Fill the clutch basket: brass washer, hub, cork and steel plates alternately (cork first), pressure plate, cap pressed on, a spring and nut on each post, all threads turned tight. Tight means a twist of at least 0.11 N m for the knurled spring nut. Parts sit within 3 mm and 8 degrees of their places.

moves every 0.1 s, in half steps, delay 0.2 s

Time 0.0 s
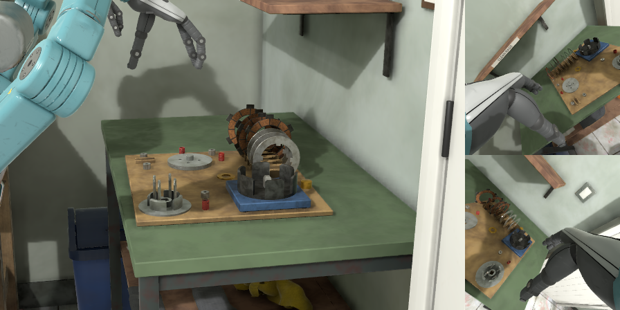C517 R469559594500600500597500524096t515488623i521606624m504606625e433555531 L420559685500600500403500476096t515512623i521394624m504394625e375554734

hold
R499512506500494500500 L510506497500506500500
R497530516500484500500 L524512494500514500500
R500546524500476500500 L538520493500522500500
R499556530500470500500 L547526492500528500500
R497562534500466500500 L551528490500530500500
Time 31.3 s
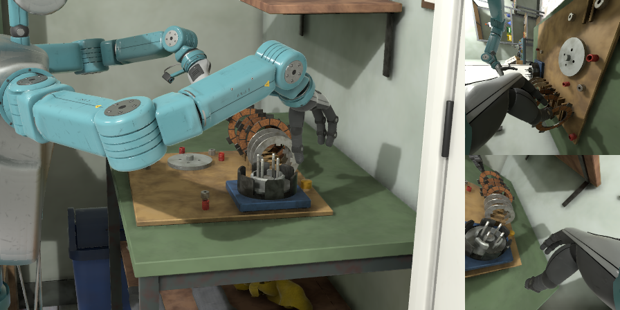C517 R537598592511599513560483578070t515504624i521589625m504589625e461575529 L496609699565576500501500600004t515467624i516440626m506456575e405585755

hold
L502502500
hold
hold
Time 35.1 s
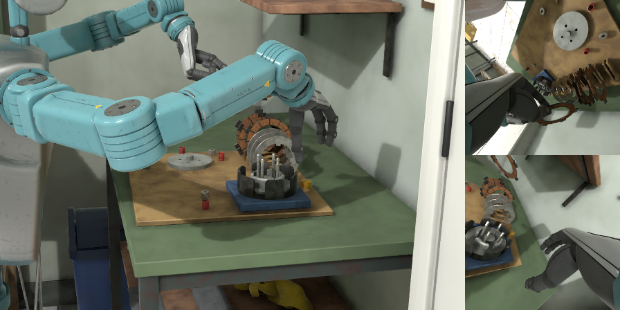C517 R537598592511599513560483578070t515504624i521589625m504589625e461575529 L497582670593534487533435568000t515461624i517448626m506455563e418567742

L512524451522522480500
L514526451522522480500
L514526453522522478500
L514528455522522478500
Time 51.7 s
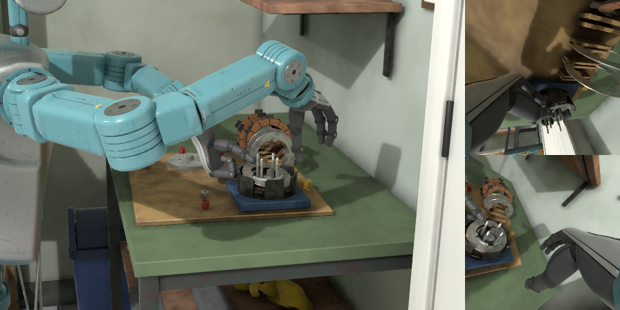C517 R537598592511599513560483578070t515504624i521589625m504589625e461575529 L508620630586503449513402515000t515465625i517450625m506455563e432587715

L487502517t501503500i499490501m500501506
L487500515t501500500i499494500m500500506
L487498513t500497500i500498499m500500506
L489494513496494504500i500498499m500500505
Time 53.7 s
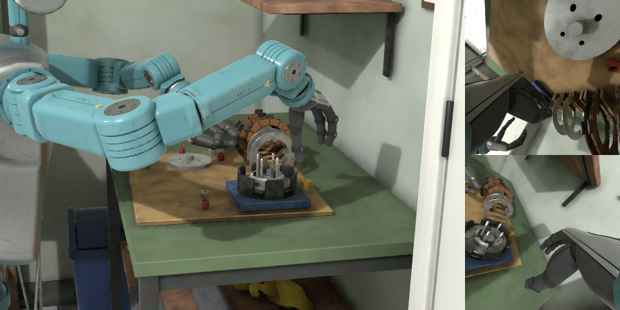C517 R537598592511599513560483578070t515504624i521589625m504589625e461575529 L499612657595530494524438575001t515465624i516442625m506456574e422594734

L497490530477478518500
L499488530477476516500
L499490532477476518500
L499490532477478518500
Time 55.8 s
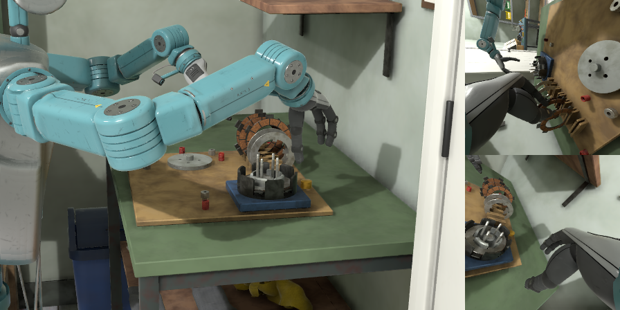C517 R537598592511599513560483578070t515504624i521589625m504589625e461575529 L496606683564575513481500598001t515465624i516442625m506456574e414597744

L522518504
L516512503
L510508501
L504504502
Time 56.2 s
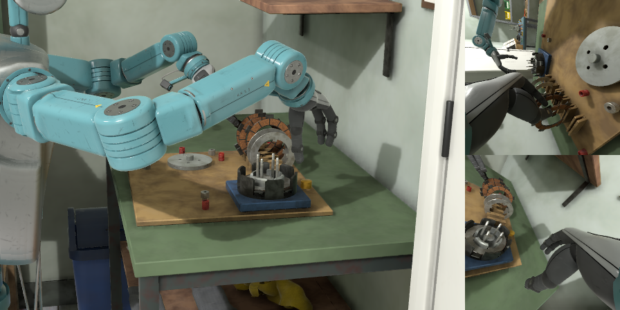C517 R537598592511599513560483578070t515504624i521589625m504589625e461575529 L501609685564576512481500598001t515465624i516442625m506456574e416598742

L502502500
hold
L500500500
Lt500497500i500502500
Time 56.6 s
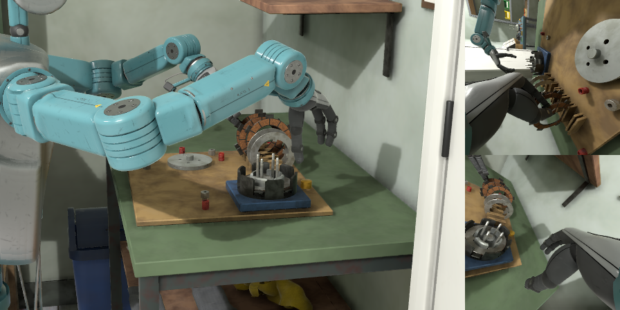C517 R537598592511599513560483578070t515504624i521589625m504589625e461575529 L503611685564575512482500598001t515465624i516442625m506456574e416599741

Lt500495500i500505500
Lt500495500
Lt500495500i501505500
Lt500499499i500502499
Lt501495498i501507497m500500499
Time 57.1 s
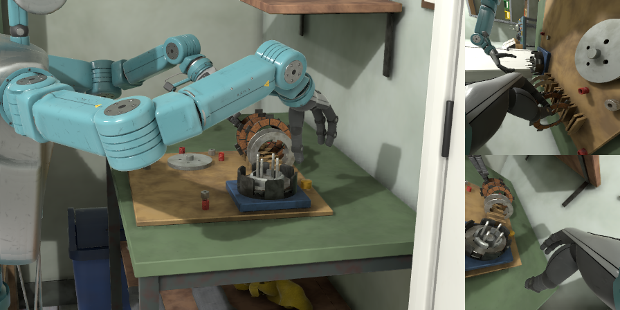C517 R537598592511599513560483578070t515504624i521589625m504589625e461575529 L503611685564575512482500598000t515462625i516445626m506456574e416599741

Lt501491496i502511495m500500497
L500494500t502488496i502509496
L500486502i501508496m500500497
L500470502i501507496m500500497
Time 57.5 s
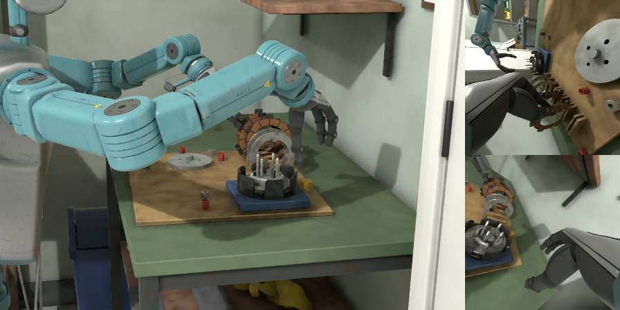C517 R537598592511599513560483578070t515504624i521589625m504589625e461575529 L503611685565575512482500598000t515462624i517449625m506456573e416599741

L498454500m500500497
L496448498502502498500i502508496m500500497
L496456498506504498500
L494456499511510491500t501490496i502510496m500500497
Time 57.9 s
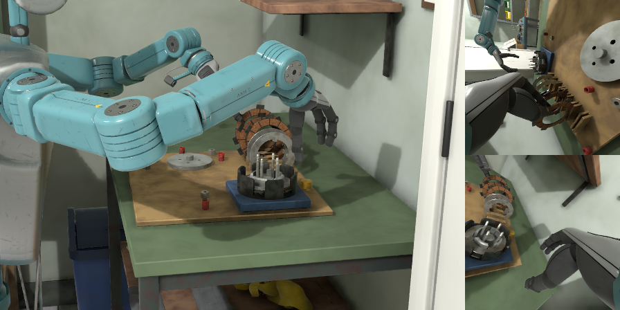C517 R537598592511599513560483578070t515504624i521589625m504589625e461575529 L503605685565575512482500598000t516461624i516447625m506456569e417596741

L490454495517516487500
L485454491521520484500m500500497
L485454489523522484500
L487458487523524482500m500499497
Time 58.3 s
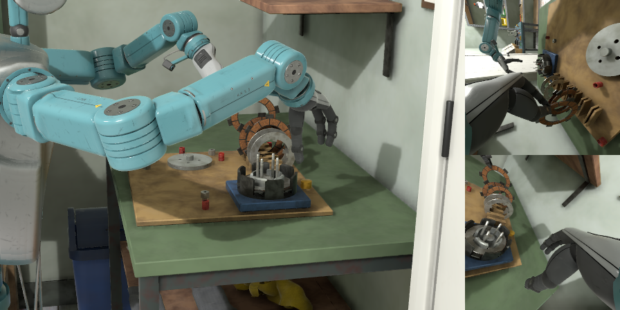C517 R537598592511599513560483578070t515504624i521589625m504589625e461575529 L501595684570570513488493599000t515460624i517447625m506456566e418590741

L488460481523524482500
L490462475525522484500
L492464471525522484500
L493470464525524482500
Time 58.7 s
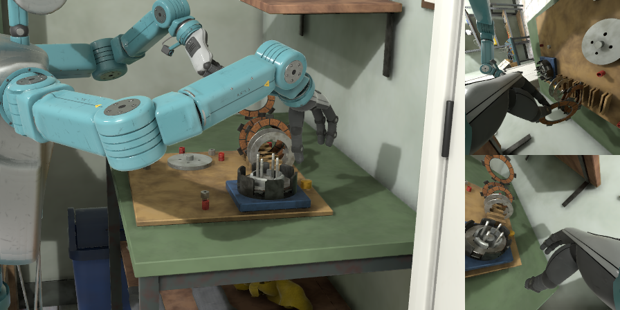C517 R537598592511599513560483578070t515504624i521589625m504589625e461575529 L499586681580558511504477597000t515460624i517447625m506455563e419584741

L497478462523524482500
L500486458523522482500
L502490454523522482500
L504498453525522482500
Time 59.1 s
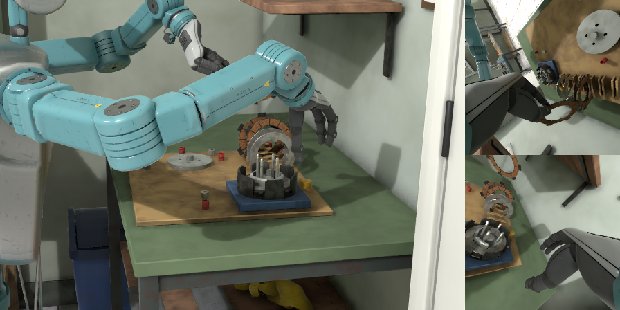C517 R537598592511599513560483578070t515504624i521589625m504589625e461575529 L498579675588547507514460591000t515460624i517447625m506455563e422579738

L506504455525522482500
L506510455523524482500
L508514455523524482500
L508518455523522484500
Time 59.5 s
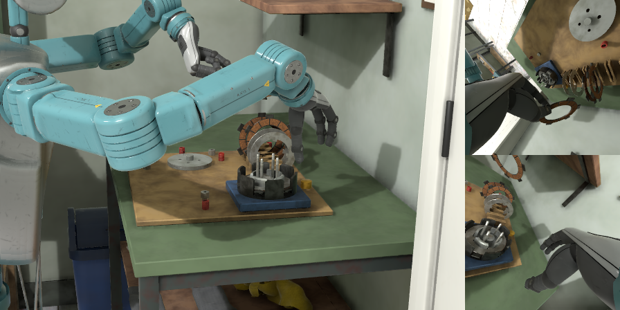C517 R537598592511599513560483578070t515504624i521589625m504589625e461575529 L499577663594533498523440577000t515460624i517447625m506455563e425576733

L510520457525522484500
L511522459525524482500
L511524461523524482500
L511528463523522482500e509498483
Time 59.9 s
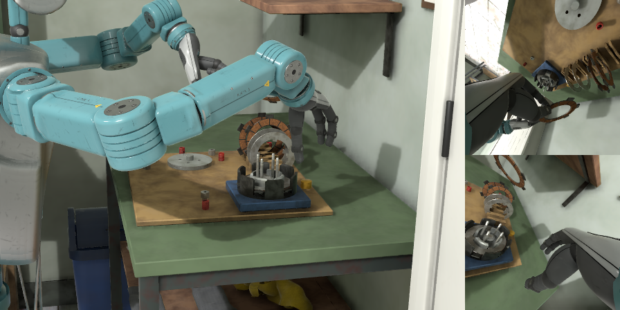C517 R537598592511599513560483578070t515504624i521589625m504589625e461575529 L501581653597522486526425561000t515460624i517447625m506455563e428576728

L511530465525522482500
L511530467525522482500
L509532467523524482500
L509534469523524482500
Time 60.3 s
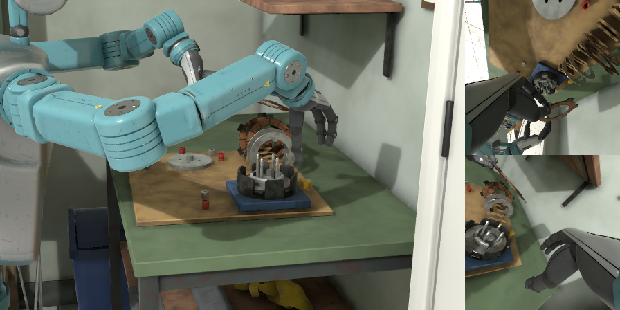C517 R537598592511599513560483578070t515504624i521589625m504589625e461575529 L503586645595513473524412542000t515460624i517447625m506455563e430576724

L512536471523522484500
L512538471523522484500e506502481
L510540475525522482500e503488488
L508542481525522482500e503488490
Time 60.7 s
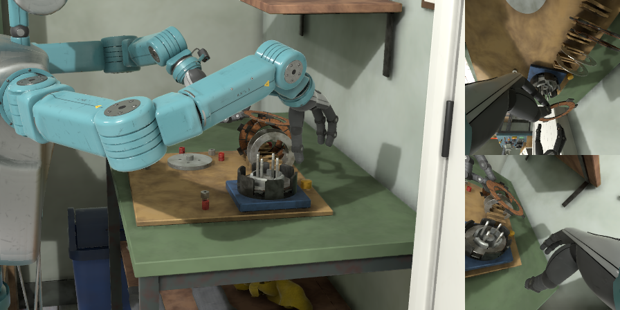C517 R537598592511599513560483578070t515504624i521589625m504589625e461575529 L505593637590506458517404522000t515460624i517447625m506455563e431578720

L507542485523522484500t503490497
L505534492517516489500
L502520498509510491500
L500510500
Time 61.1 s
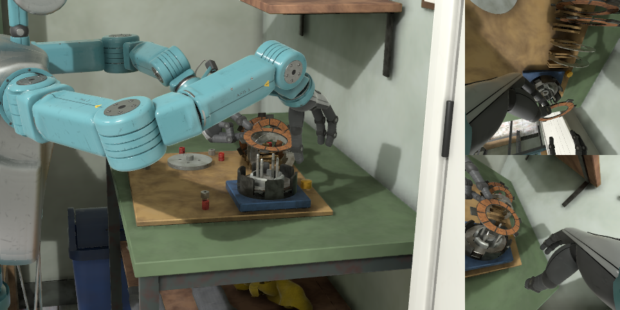C517 R537598592511599513560483578070t515504624i521589625m504589625e461575529 L507602632583504444506400502000t515460624i517447625m506455563e432577717

L500504500502502500500
hold
hold
hold
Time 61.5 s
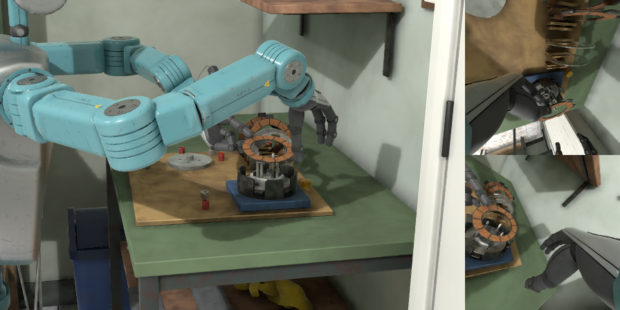C517 R537598592511599513560483578070t515504624i521589625m504589625e461575529 L507605631580504440502400497000t516461624i517447625m506455563e432578717

L500504500490500501500
L500510500480502502500
L500518500476502502500
L500524500478504502500
